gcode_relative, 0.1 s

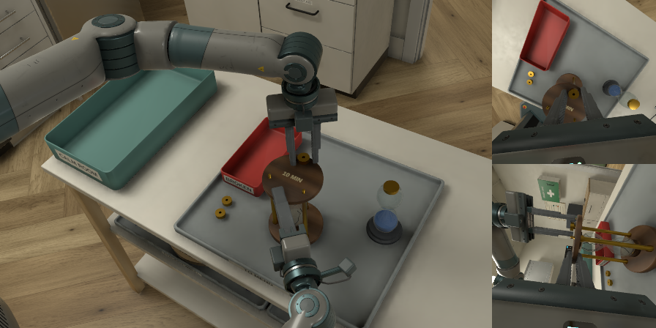R 611 166 183, 36 93 0, 0 0 -100, 10. L 703 205 205, 0 0 -100, 87 -49 0, 35. Base. Camera 309 -376 1015, 27 60 -76, 84 -52 -11

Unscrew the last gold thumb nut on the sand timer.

T1 G91 G1 X0.0 Y0.0 Z0.0 A0.0 B0.0 C0.0 S0.0
T2 G91 G1 X0.0 Y0.1 Z0.5 A0.0 B0.0 C-10.4 S35.3
